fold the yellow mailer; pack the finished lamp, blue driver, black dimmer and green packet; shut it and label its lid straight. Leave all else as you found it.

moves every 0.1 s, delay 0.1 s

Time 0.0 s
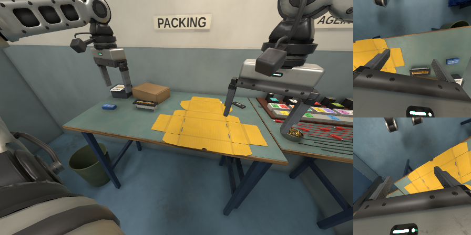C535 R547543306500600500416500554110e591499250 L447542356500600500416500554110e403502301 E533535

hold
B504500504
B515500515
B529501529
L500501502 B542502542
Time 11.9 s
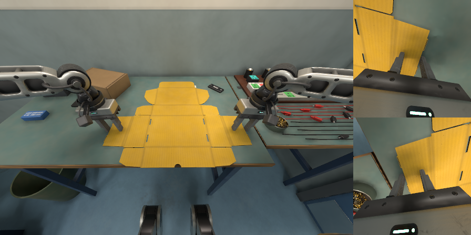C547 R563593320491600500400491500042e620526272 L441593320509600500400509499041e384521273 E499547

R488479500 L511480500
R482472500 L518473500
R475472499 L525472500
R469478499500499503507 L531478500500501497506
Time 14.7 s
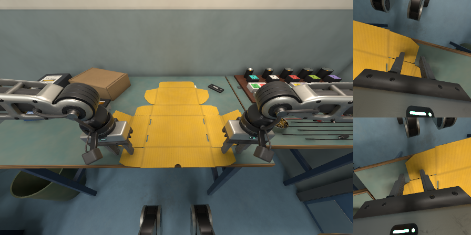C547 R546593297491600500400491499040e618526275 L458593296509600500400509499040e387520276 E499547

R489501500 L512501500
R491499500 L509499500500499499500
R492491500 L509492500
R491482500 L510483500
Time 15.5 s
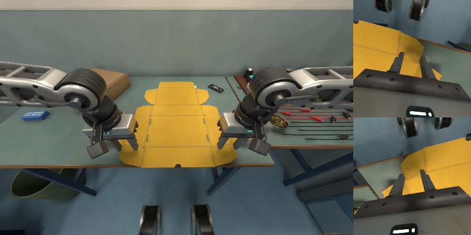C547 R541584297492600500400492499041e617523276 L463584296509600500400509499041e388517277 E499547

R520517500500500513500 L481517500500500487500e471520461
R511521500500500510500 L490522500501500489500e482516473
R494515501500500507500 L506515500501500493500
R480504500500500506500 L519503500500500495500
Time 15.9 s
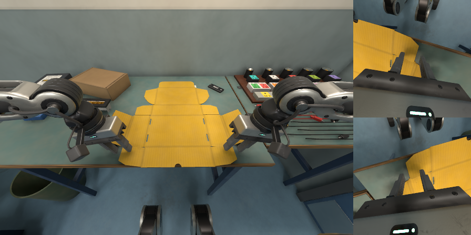C547 R547590297475597500403475499040e624528264 L457590296525597500403525499040e380523266 E499547

R480491500500500507500e496495507 L520491501500500493500
R484481500500500508500 L516482501500500492500
R478476499 L522476500501500492500
R472479499500499505500 L528478500
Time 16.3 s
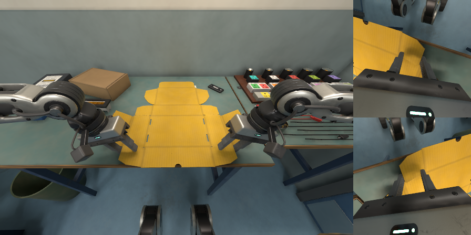C547 R542587297468595500405468500043e624527265 L463588296532595500405532499042e380523267 E499547

R470480500500500502500 L531480501
R465483500 L536482501e525481530
R462494500 L538494501e531485533
R463506499 L536506501
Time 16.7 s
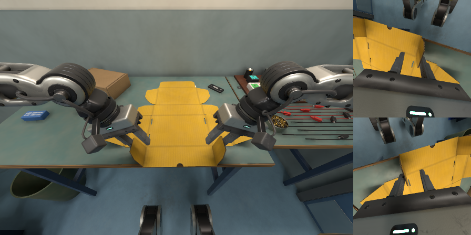C547 R526578297465594500406465499040e613522280 L478578296536593501407536499040e391515280 E499547

R469516500e475501527 L530516501
R477522500e480504520 L523522500
R486521500 L515522500
R492516500 L508517500
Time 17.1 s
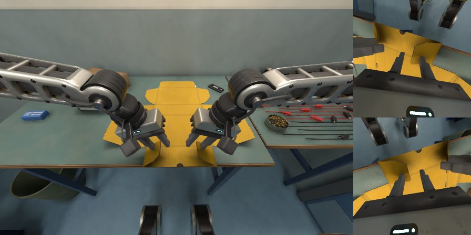C547 R514584296464593499407464499040e605523289 L490584296536593500407536499040e400516289 E499547

R497509500 L503509500500500500500
hold
hold
R508489501 L495488502
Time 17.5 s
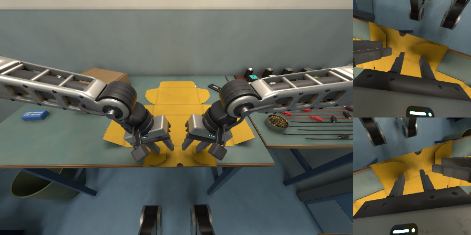C547 R512588297464593500407464499040e603525291 L492589296536593500407536499040e403518291 E499547

R516476503500500500508 L489475503500501500508
R523473502500500496500 L480473502500501504500
R527480501500500492512 L473480500500500508511
R530490501500500488500 L470490500500500512500e492484489
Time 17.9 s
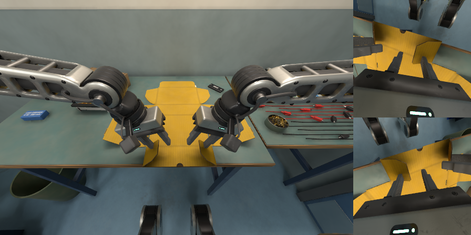C547 R518581297467594500406467499048e608521286 L487581297534594500406534499048e398515287 E499547

R531499504500500486496 L470499503500500514497
R523503521500500490500 L477503521499500510500
R514504540500500495496 L484503540499500505496
R513506548500500497500e493501507 L486505548500500503500
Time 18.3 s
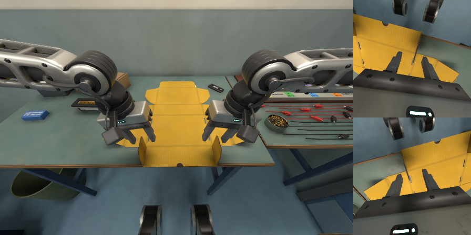C547 R531579304483599500401483499049e609519284 L474579303517598500402517499048e397512285 E499547

R515507548500500498496e494500506 L485506547500500502496
R517507547501500498500 L482507546500500502500
R517507547501500498496 L481508547501500502496
R517508546500500498500 L481508547501500502500e510503509
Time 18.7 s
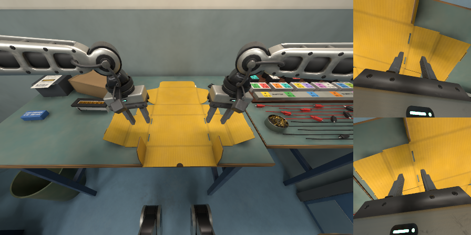C547 R538581325486599500401486499041e606520287 L467582324514599499401514499040e399515288 E499547

R517510545500500498500 L482510545501500502500e513503511
R516519540501500498500 L485518540501500502500e514511513
R512526533501500498500 L488527533501500502500
R507523521 L493523520501500502500
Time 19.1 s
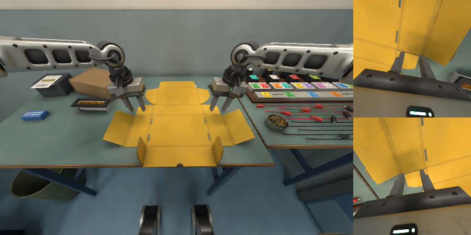C547 R544587341489599500401489499041e602522291 L460587340512599499401512499040e403517292 E499547

R502514509 L498514509
R496505502 L504505502
R490501500 L509501501
R488501500500500500500 L511501501
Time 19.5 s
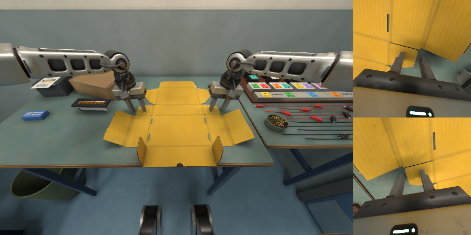C547 R546593347490600500400490499041e598526295 L459593346509600500400509499040e407521295 E499547

R490499500 L510499500
R491492500 L509491499
R490482499 L510482499500500498500
R486476498 L514476499
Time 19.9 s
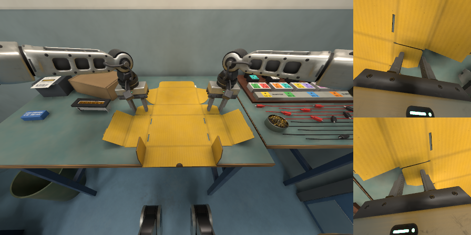C547 R544592347492600500400492500043e597525295 L461592346508600500400508499042e408520295 E499547

R485478499500500503500 L514478499500501497500
R499491499500499508500 L501491499500501492500
R515506499500499513500 L485506499500500488500
R519518500500500513500 L480518499500500488500
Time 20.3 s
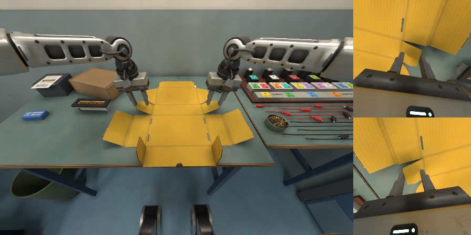C547 R542584347488599500401488499041e597522295 L463584346512599500401512499040e408518294 E499547

R510521500500500510500 L489521499500500489500
R494515500500500507500 L507515500500500492500
R481503499500500506500 L520504500500500494500e505502504
R480491499500500507500 L520490500500500493500
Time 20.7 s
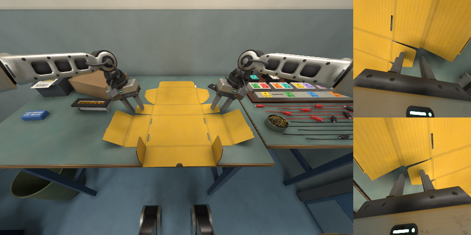C547 R546591347473596500404473499041e604529290 L459592346527596500404527499040e400525290 E499547

R484482499500500508500 L515481500501500492500
R477476499500500507500e496493503 L522477500501501493500
R471478499e490488507 L528478500
R469480500e484488511 L531480500
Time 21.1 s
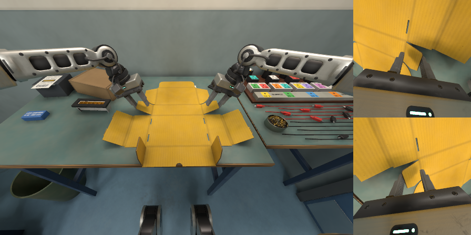C547 R539585347465594500406465499041e603528291 L466585346535594501406535499040e401523291 E499547

R465482499 L536482500
R462493499 L538493500
R463506500 L537506501
R469517500 L531517501e522504512
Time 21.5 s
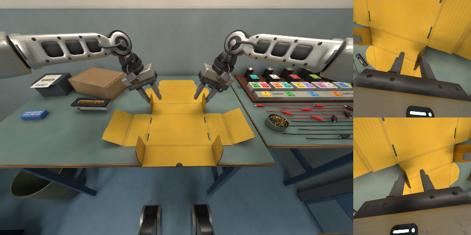C547 R524578347464593500407464499041e595523296 L481578346536593500407536500040e410520296 E499547

R476522500 L523522500
R486522500 L514521500
R492517500 L508518500
R497509500 L503509500
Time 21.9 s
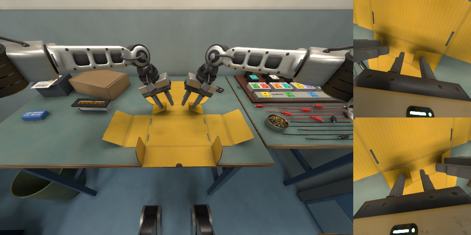C547 R513586347464593500407464499041e588527300 L491587346536593500407536500040e417523300 E499547

R499503500 L500503500
hold
hold
R507488501 L494488501
R515476502500499500508 L487476501500499501508
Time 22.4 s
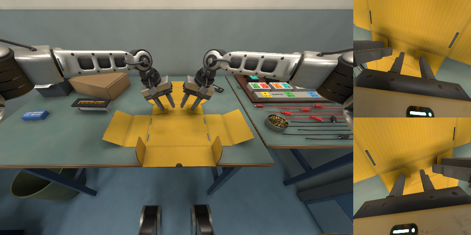C547 R512588347464593500407464499041e587528301 L492589346536593500407536500040e418524300 E499547

R522473501500500496500 L479473500500499504500
R527480500500500492516 L474479500499500508511
R530490501500500488500 L470490500499500512500
R530499504500500486512 L470499503500500514496
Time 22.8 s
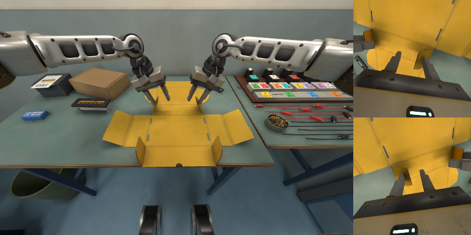C547 R523578347472596500404472499041e592521298 L482578347528596500404528499056e414517298 E499547

R521503518501500490500 L479503518501500510500
R511504534503500495496 L489504534503500505496e520500509
R508507541503500497500 L491506541503500503500
R510508540504501497496 L488507540504499503496
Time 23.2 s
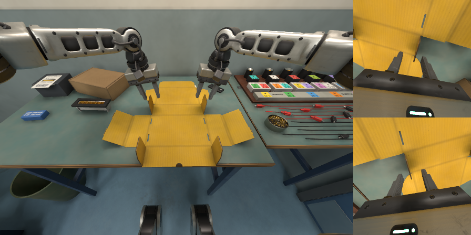C547 R531579355484599502401484499048e587521300 L474579354516599502401516499047e418517299 E499547

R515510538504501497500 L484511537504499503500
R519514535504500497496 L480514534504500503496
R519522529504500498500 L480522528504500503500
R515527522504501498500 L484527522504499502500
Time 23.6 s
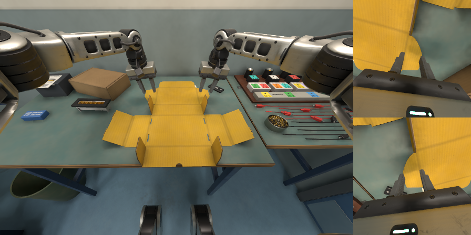C547 R538585373489599507401489499040e576527304 L466585372512599508401512499039e429524304 E499547

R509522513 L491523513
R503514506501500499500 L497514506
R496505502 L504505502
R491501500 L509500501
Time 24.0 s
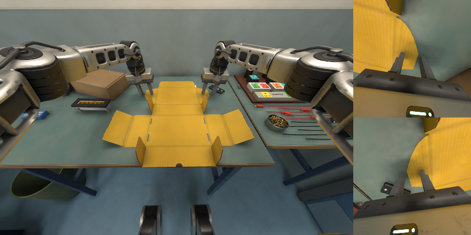C547 R542593378491599510400491499041e572531306 L463593377510599510401510499039e432529305 E499547

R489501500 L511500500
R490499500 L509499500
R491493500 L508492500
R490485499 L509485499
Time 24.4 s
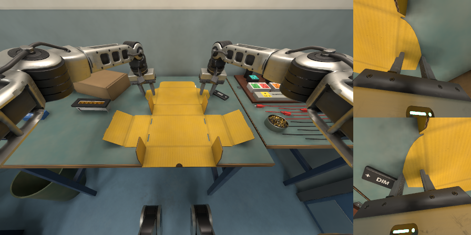C547 R539592378492599510400492500042e571530306 L465593377509599510400509498041e434528305 E499547

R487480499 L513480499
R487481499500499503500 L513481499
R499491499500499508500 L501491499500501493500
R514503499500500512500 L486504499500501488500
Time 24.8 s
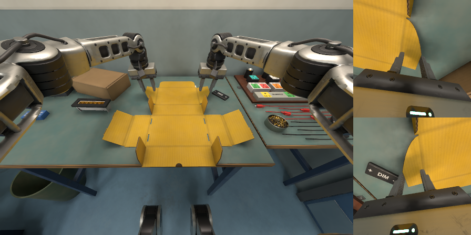C547 R537585378491599510400491499041e572527306 L467585377509599511400510499040e433525305 E499547

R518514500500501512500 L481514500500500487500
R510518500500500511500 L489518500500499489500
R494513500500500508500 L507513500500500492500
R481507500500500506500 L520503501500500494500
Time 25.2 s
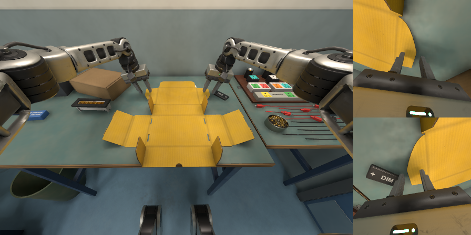C547 R543589378474596511403474499040e579532304 L462591377526596511404527499039e426530303 E499547

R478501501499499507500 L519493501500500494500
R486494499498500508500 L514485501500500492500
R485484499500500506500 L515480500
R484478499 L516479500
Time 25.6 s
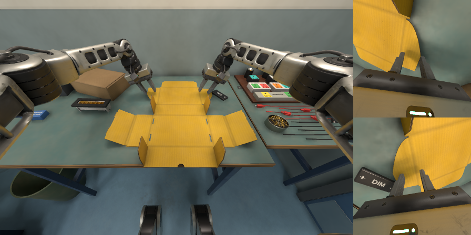C547 R535587378465593510406465499040e578532304 L469587377535593511407536499039e426529303 E499547

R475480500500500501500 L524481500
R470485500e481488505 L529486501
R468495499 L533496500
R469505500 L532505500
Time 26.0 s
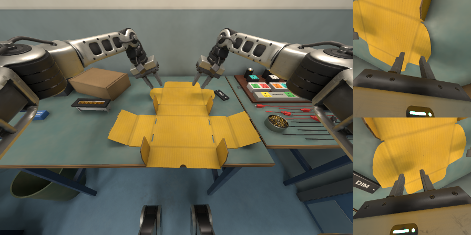C547 R526580377464593510407464499040e573528305 L479580377536593510407536499039e432527304 E499547

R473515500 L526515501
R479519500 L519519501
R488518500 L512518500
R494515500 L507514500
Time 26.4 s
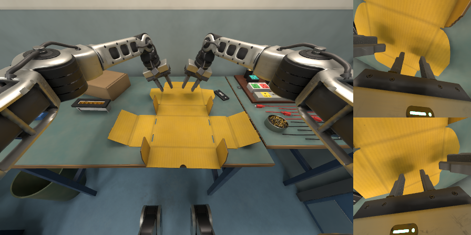C547 R513586377464593510407464499040e564532307 L491586377536593510407536499039e442531306 E499547

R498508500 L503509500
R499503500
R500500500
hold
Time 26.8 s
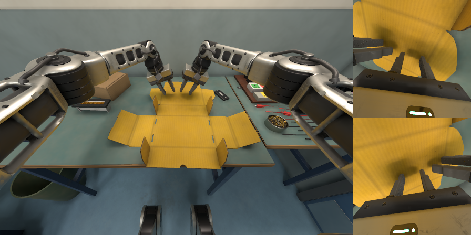C547 R512589378464593510407464499040e563533307 L492590377535593511407536499039e443532306 E499547

R502500500500500498500 L499500500500500501500
R515501498500501490500 L497502499500501510500
R527503496500501481500 L496503498500502519500
R533503496500502477500 L496503498500502523500
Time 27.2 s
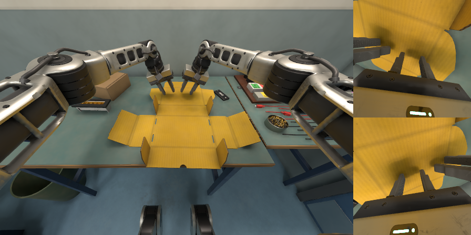C547 R515590377470595510405470500040e563532307 L492590377530595510405530500039e446531306 E499547

R531504496500502477500 L495504499500502523500
R519507497500501485500 L497507499500501515500
R505510498 L499509498
R494507500 L492507500
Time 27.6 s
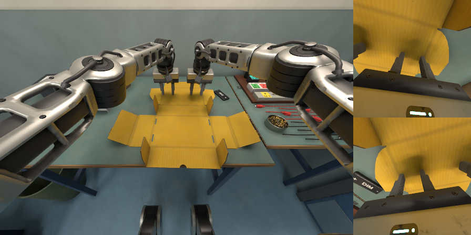C547 R527592375500599511400499502040e562528307 L490592376501600510400501502039e464532303 E499547

R487503501 L487503501
R483503500 L484502501
R482503500 L483502501
R488503500 L488502501
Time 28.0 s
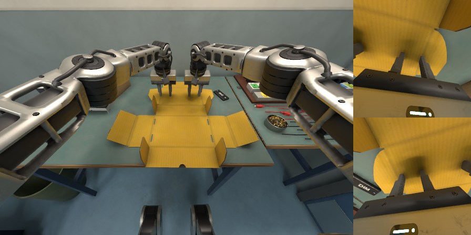C547 R523593376500599511400500502040e558529307 L486593376500599510400500502039e457531305 E499547

hold
R498503500
hold
R500500500 L497500500
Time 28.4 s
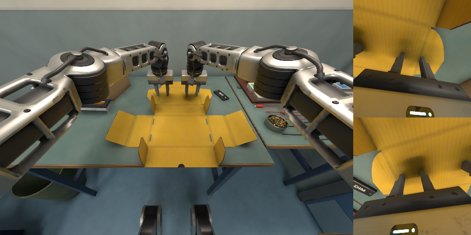C547 R521593376500599511400500502040e555530307 L483593376500599510400500502039e454531305 E499547

R511489499500500502500 L490489498500500498500
R526478498500500504500 L481478496500499496500
R539479498500499505500 L474479495500499495500e458479497
R544492498500499504500 L469491496500499496500
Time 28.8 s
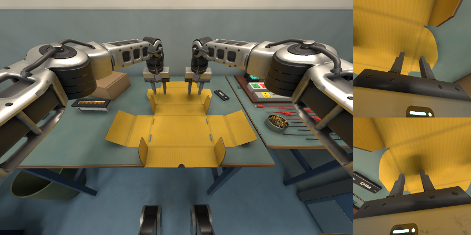C547 R526588375498599511400497502040e563526307 L479589375503599510400503501039e445527306 E499547

R540507499500499504500 L470506498500499496500
R532516499500499504500 L477517499500499496500
R518519499 L488519500500500497500
R505515500 L497515500
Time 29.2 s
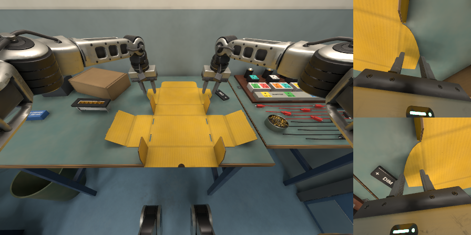C547 R544590374491599511400491500040e580528303 L466591374509599511400510500039e430526304 E499547

R496507500500500500500 L505507500
R492502500 L509501500
R490501500 L511500500
R490500500 L508499500
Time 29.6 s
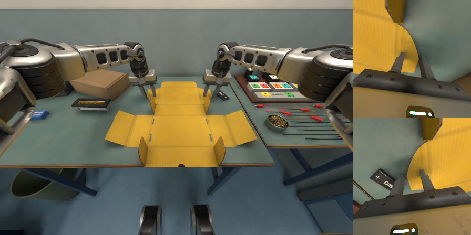C547 R543593374491599511400491500041e579529304 L468593374510599511401510500040e431527304 E499547

R491493500 L507493500
R490485500 L508485500
R487481500 L511480500
R488482499500499503500 L511482500
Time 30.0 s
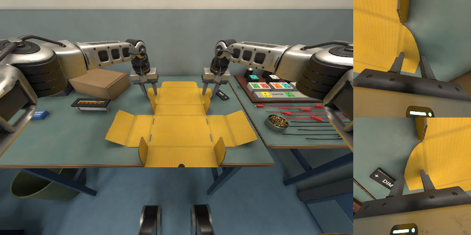C547 R542590374492599511400492501042e577527304 L469590374509599511400509500041e432525304 E499547

R501492499500499507500 L498492500500500493500
R515503500500499511500 L483503500500500489500
R518513501500500512500 L480513500500500488500
R510518500500500511500 L490518500500500490500
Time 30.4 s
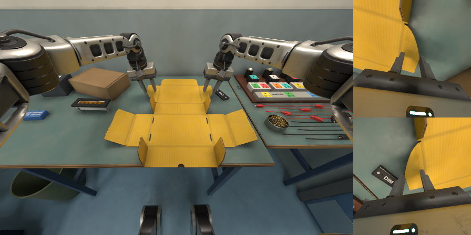C547 R543586374484598511401484500040e582527303 L467586374517598511401517500039e428524303 E499547

R494513500500500508500 L507513500500500493500
R481503500500500506500 L519503500500500494500
R480492500500500507500e496497502 L519492500500500493500
R487485500500500507500 L512485500500500492500
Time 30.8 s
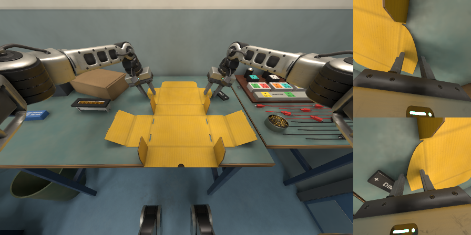C547 R542591374471595511404471500041e584532302 L469591374529595511404529500040e424529303 E499547

R481480500500499506500 L518480499500501494500
R476481500 L523481499
R470483499 L529483500
R466485499 L532486500
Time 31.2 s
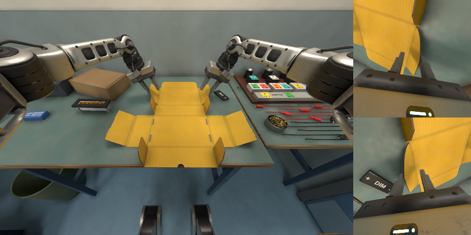C547 R536584375465593511406465500041e583529302 L474584374535593510407536500040e425527303 E499547

R465494499 L535494500
R466505500 L534504500
R472514500 L528514500
R478519500 L521519500
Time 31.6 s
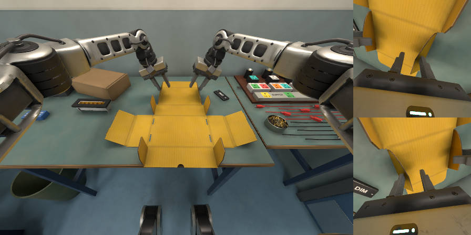C547 R522581374465593510406465500041e575528305 L488582374536593510407536500040e435526305 E499547

R486518500 L514518500
R492515500 L508515500
R498509500 L503508500
hold
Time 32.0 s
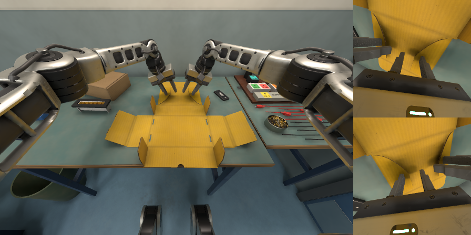C547 R516589374465593510407464500041e570532306 L495589374536593510407536500040e441530306 E499547

hold
R505490500500501500500 L495490500
R511479500500501500508 L488479501500501500508
R519477500500501497500 L480477501500501503500
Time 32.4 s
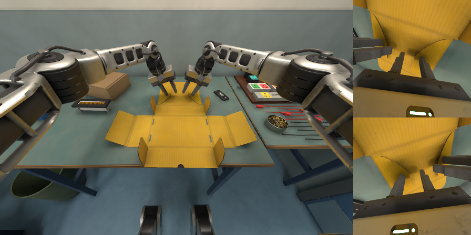C547 R516588374465593510407464500040e571531306 L494588374536593510407536500039e440530305 E499547

R522483499500500492507 L477483500500500508508
R526491500500500488500 L474492500500500512500
R525498500500501487495 L474496499500500513500
R517497499499506491500 L483483491500500509500
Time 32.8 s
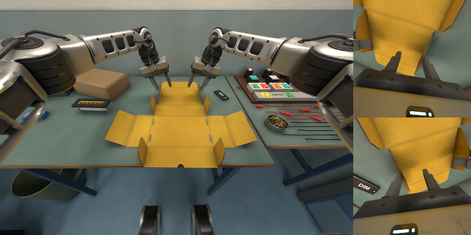C547 R525580374475596511403475501056e574525305 L485580374526596510403526501056e437524305 E499547

R507490499500511496490 L495469479500500504500e479472492
R503487498500513499500e503488498 L509476464499500502500
R503488497499515500479 L520493453498500502504
R505491494496522502500 L523504447498500503500
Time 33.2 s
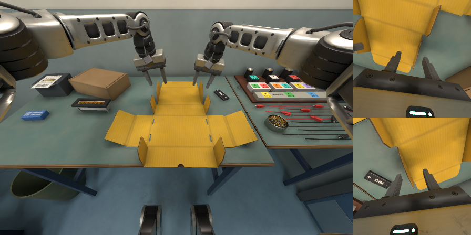C547 R530576374485598513403483514056e575521304 L482571366517598510401517501056e429514302 E499547

R508495490494528503482 L520507445497500505503
R507498488492531503500 L515509444496501505500
R505501486491532503488 L511512444496501505503e496489495
R502503485492532503500 L507517445496500505500e499490496
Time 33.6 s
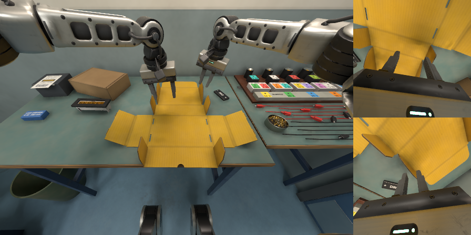C547 R533574369486599510420483557012e579518302 L491574339510599506400510501066e424507299 E499547

R503504485492532503489 L507523449496500505500
R502507487492532502500 L505536465496501505500
R501510489491533501500 L502546483497501504500
R500513493491533501500 L500538493498500503500
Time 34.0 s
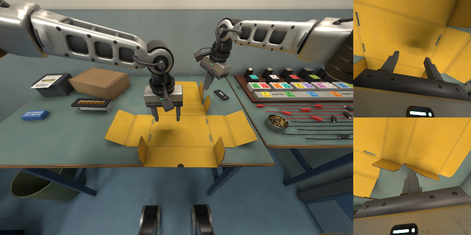C547 R534576363486599505457490590000e583517301 L493587321502600501400502501066e427510301 E499547

R500515495492530500500e498502500 L500521498499500501500
R500515495496518500500e499503502 L501509500
R500515497499506500500e502503500
R500510496
